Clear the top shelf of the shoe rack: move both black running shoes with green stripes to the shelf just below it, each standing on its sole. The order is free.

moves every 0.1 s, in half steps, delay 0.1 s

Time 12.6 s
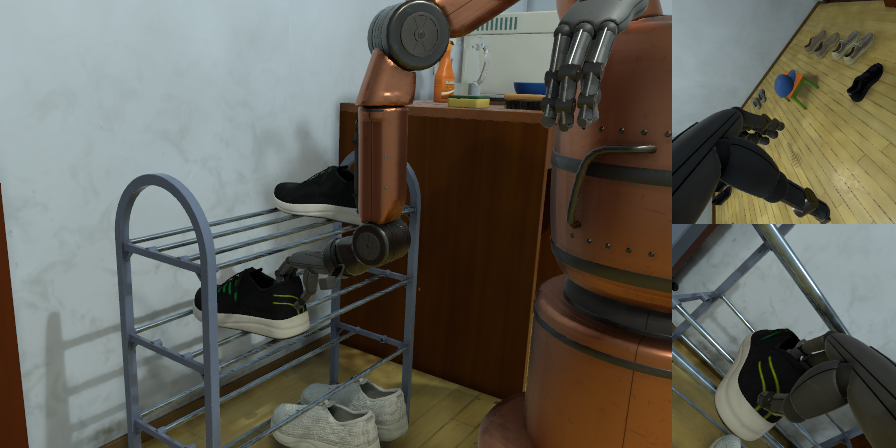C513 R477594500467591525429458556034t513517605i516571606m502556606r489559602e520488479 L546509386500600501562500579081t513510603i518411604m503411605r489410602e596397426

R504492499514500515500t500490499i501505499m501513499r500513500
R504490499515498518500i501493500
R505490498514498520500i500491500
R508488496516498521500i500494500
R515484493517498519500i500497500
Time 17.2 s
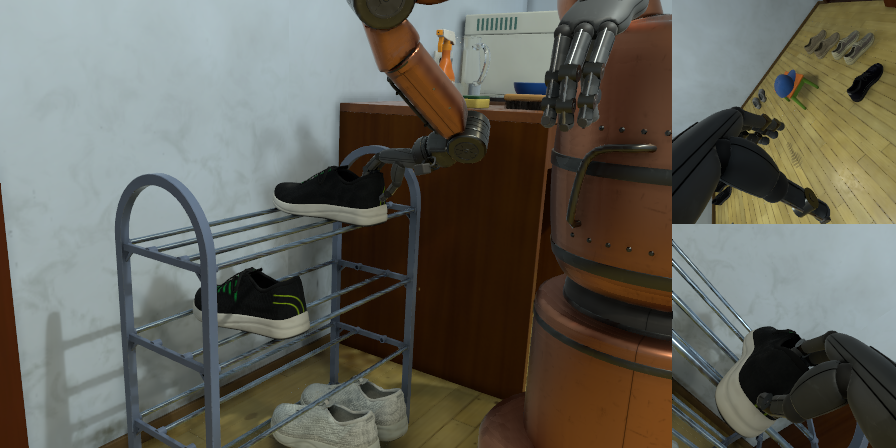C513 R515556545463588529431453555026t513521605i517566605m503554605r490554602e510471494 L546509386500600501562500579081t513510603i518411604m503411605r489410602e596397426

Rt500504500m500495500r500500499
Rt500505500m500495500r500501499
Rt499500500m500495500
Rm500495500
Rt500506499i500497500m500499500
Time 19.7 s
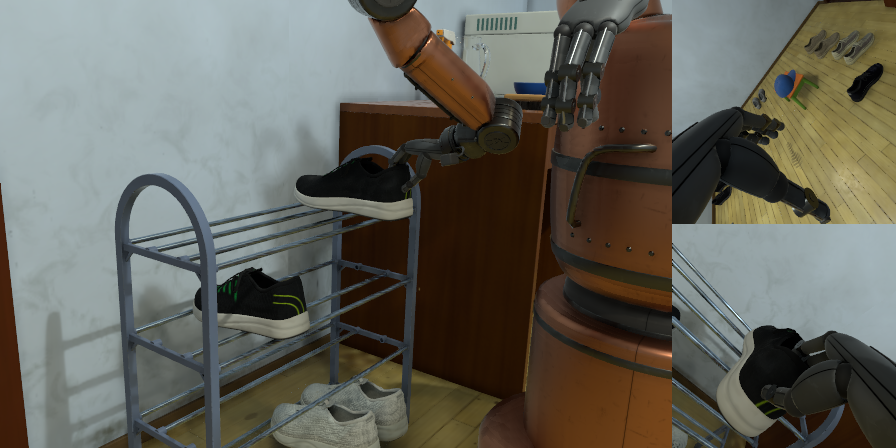C513 R527550530465589531435454560011t513529604i517561604m503543604r490552601e511470486 L546509386500600501562500579081t513510603i518411604m503411605r489410602e596397426

R538498401501526503500e514486433
R533498397501528503500e512480438
R531500396502528501500
R528506398502528501500
R529518402502528501500
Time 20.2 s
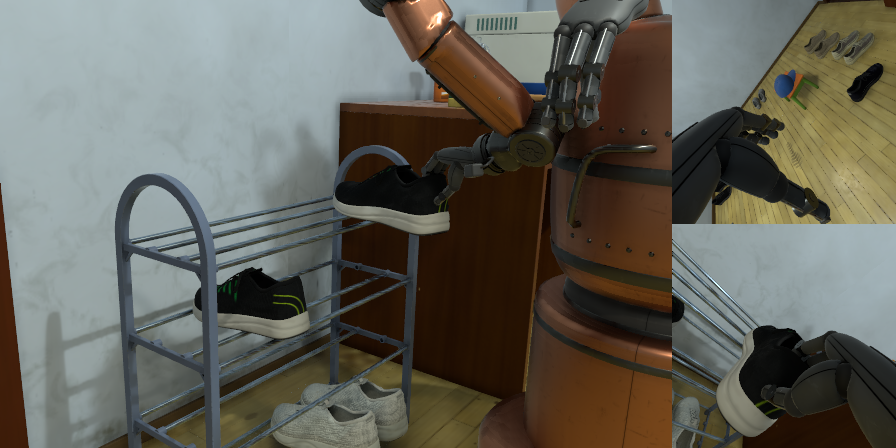C513 R538550503473589538450454573011t513529604i517561604m503543604r490552601e514467470 L546509386500600501562500579081t513510603i518411604m503411605r489410602e596397426

R524546421502522501500
R515574446502512501500e530560481
R508594473
R504602495
R499602515
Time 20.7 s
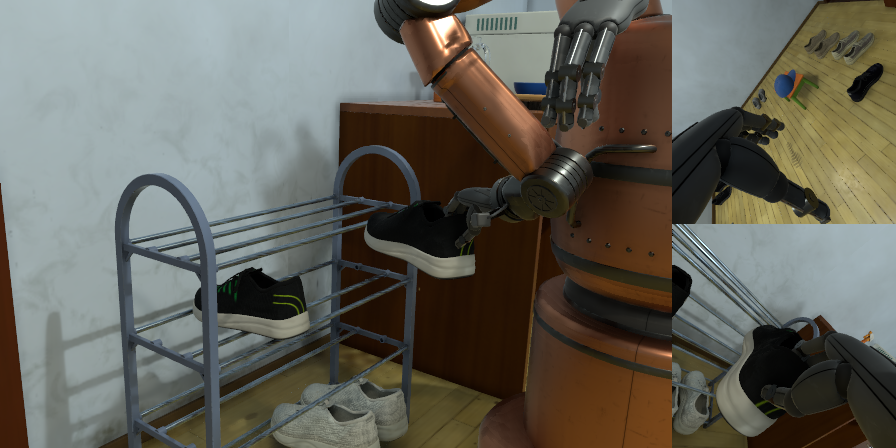C513 R543566485480588542463453580011t513529604i517561604m503543604r490552601e522479463 L546509386500600501562500579081t513510603i518411604m503411605r489410602e596397426

R494596530
R489580554500488500500e526558528
R484558575500476500500e515546535
R480534593499472502500e504532542
R477516600501470503500e498520540
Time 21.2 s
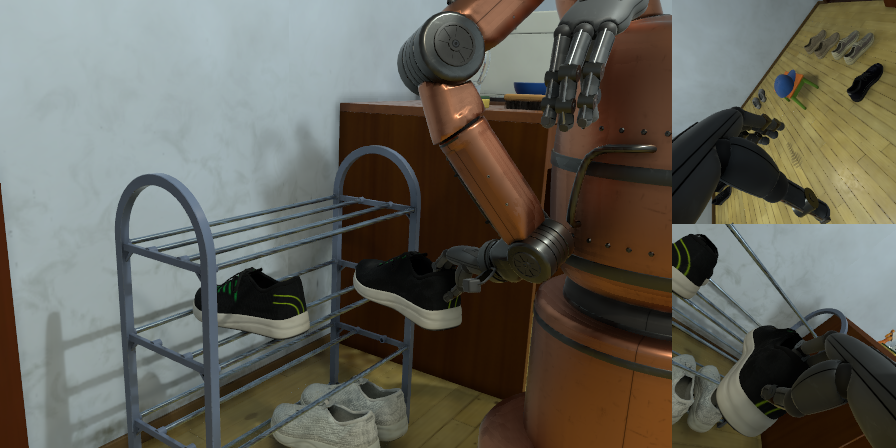C513 R541590496476588540456453577011t514529604i517561604m503543604r490552601e530496468 L546509386500600501562500579081t513510603i518411604m503411605r489410602e596397426

R476506604502470501500
R471500604502470501500t501522491
R461496597502476501500
R452496591502482501500
R444498584500488500500
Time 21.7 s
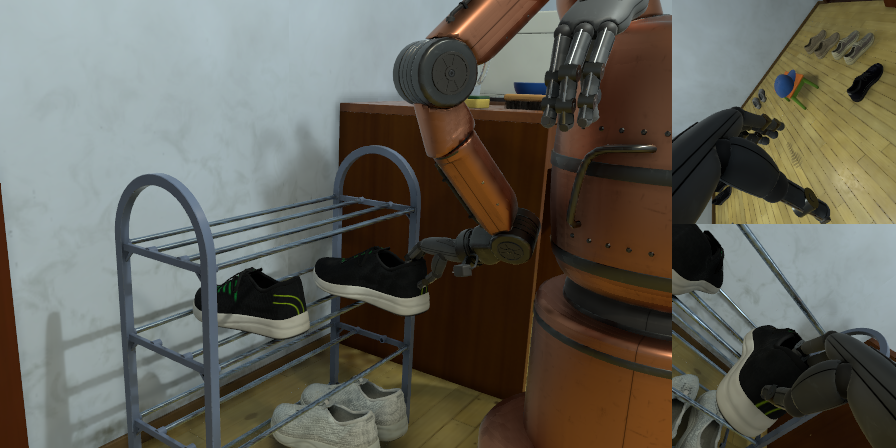C513 R532592523466589532437454563011t513529604i517561604m503543604r490552601e529500478 L546509386500600501562500579081t513510603i518411604m503411605r489410602e596397426

R439496576500492500500
R435496570500494500500
R440502561501494498500
R457512542499496497500
R477520522498498495500
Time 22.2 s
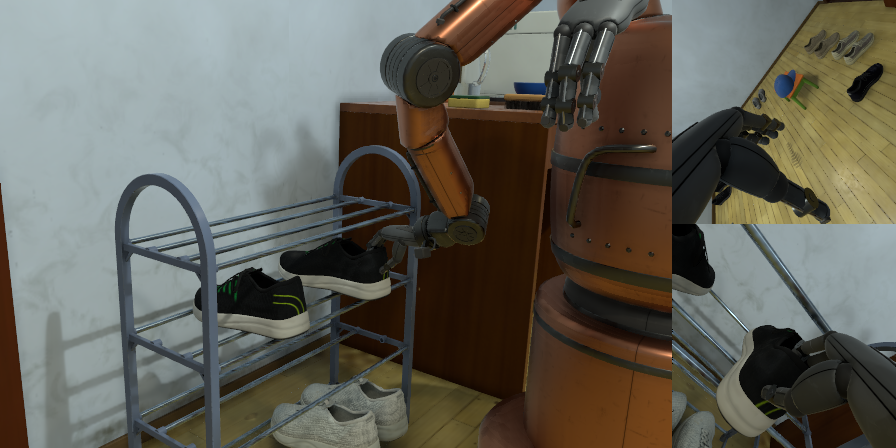C513 R516593543465590527431456557011t513529604i517561604m503543604r490552601e526499489 L546509386500600501562500579081t513510603i518411604m503411605r489410602e596397426

R493514508t501524490m500494497r500497499
R497502501500500500500
hold
hold
R501498498500500500500t501518493i501493499m501496498r500498500
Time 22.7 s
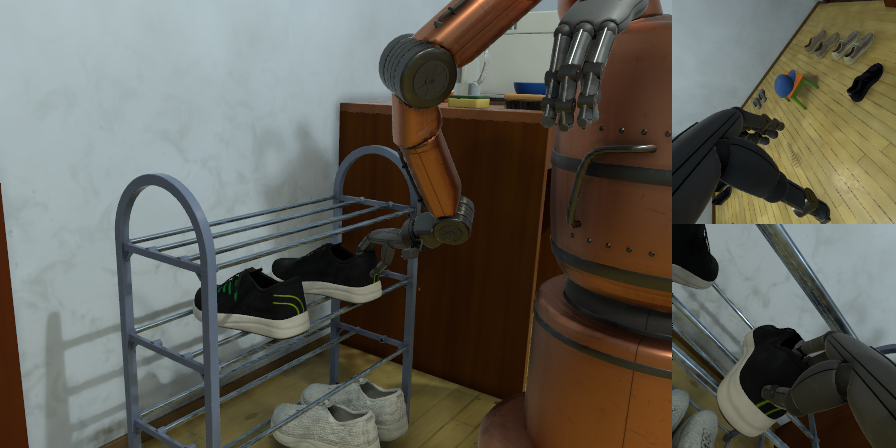C513 R513596546468591525429459558010t513529604i517561604m502543604r490552601e525499492 L546509386500600501562500579081t513510603i518411604m503411605r489410602e596397426

Rt500506498i500498500m501499499r500499500
R502496501t500499500i500501500m500501500r500501500
R502496501501500503500t500497500i500503500m499503500r500503500
R502494501504500506500t500496500i500504500m499505500r500506500e501502509
R503494499507500509500t500482500i500517501m499520501r500514501e503506514
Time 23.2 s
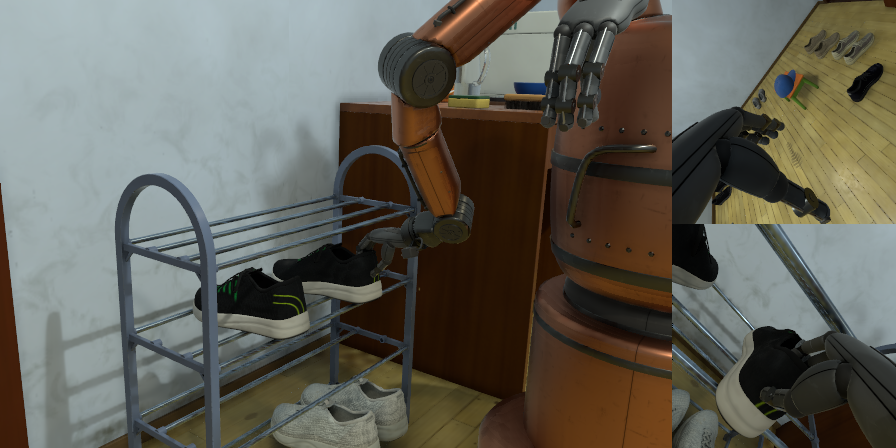C513 R513596546468591525429459558015t513526605i517563605m503545605r490553601e525499492 L546509386500600501562500579081t513510603i518411604m503411605r489410602e596397426

R501492498512500513500t500471499i501525500m500528501r500523500e507510515
R503490499515498516500t500478499i501517500m499524500r500517501e512516513
R504490499515498518500t500490499i501504499m500514499e515518516
R504488499515498518500t499500500i500495500m501506500r500503500e514518520
R511484493515498518500i500495499m502503500e514516509
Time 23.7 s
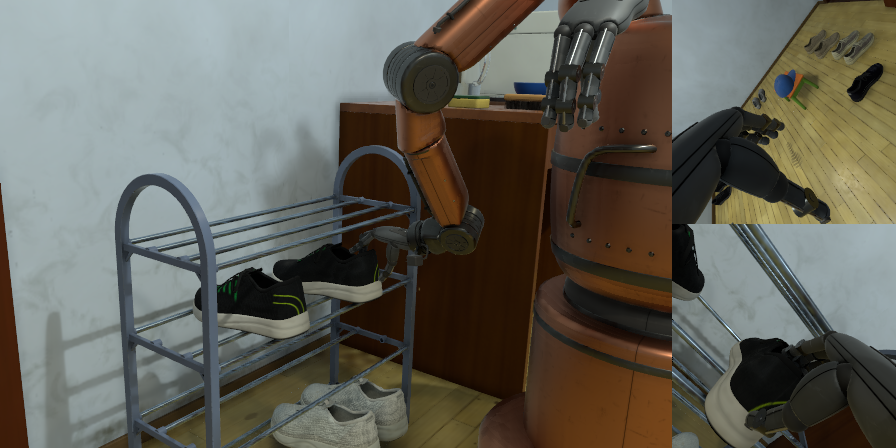C513 R513593546456583534435445552064t513501604i517583606m501573605r489575602e527502496 L546509386500600501562500579081t513510603i518411604m503411605r489410602e596397426

R523476483514498515500i500498499
R543464464
R562454450500500500500i500498499
R568446448497500497500e490482456
R565442449495500496500e491480454
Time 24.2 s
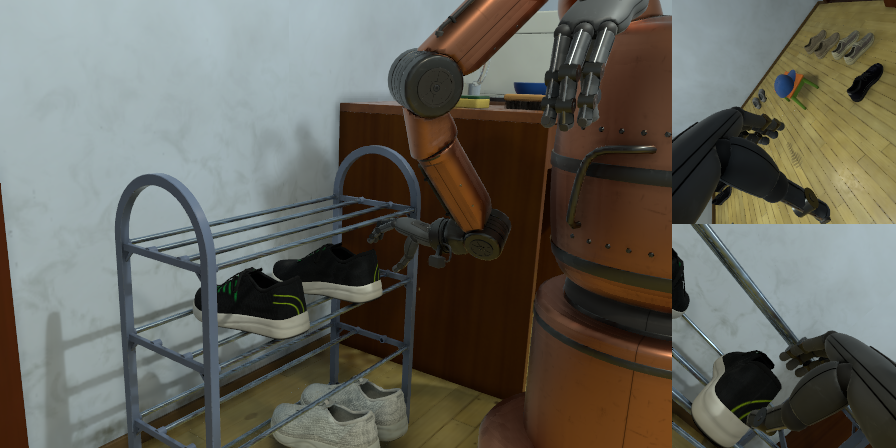C513 R522585539449576541440435546061t512503605i517578606m503576605r489576602e528503493 L546509386500600501562500579081t513510603i518411604m503411605r489410602e596397426

R556434456492500493500
R544428465491500490500
R530440475493500491500e482466468
R521458484494500494500e493478461
R511478493e499488472
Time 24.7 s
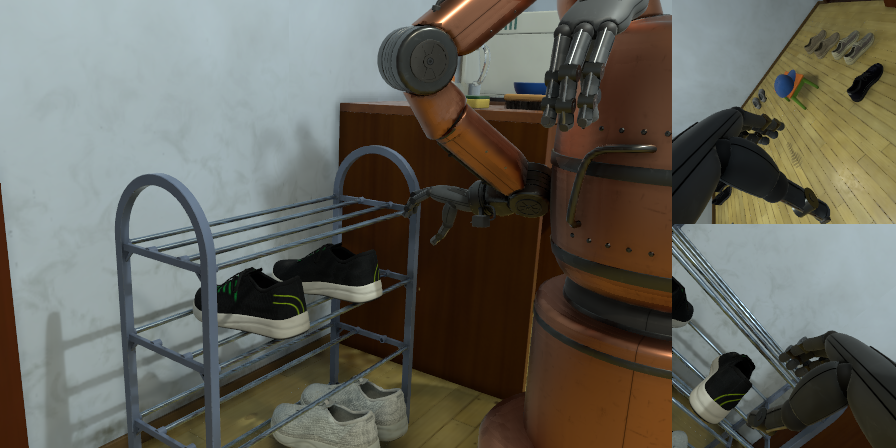C513 R536568528454582535436442550060t512503605i517576605m503576605r489576602e524495483 L546509386500600501562500579081t513510603i518411604m503411605r489410602e596397426

hold
hold
R500500500 L500500500
hold
R500498500501500498500
hold
